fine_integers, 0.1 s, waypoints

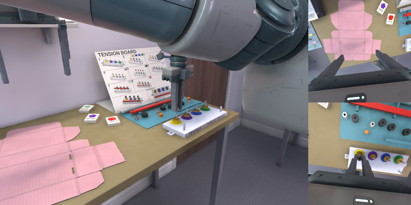R 436 21 80, 0 0 -100, 11 -99 0, 18. L 471 473 271, 0 0 -100, 0 -100 0, 128. Base. Camera -106 539 380, 75 -56 -35, -60 -80 0
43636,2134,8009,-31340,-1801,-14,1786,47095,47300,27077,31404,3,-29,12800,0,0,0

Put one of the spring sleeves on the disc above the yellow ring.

43642,2154,8027,-31391,-1810,32,0,47097,47282,27086,31408,6,-10,12800,4,34,4
